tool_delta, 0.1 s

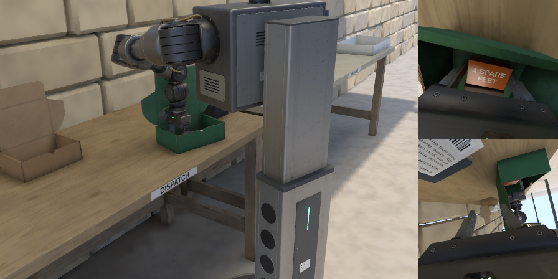R -5 475 1824, -69 50 -53, 61 0 -79, 56. L -138 628 1556, 0 100 0, -61 0 79, 92. Base. Camera 645, -1 37 93, 100 3 0

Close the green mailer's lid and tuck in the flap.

R495501509 L501499506 B500500500
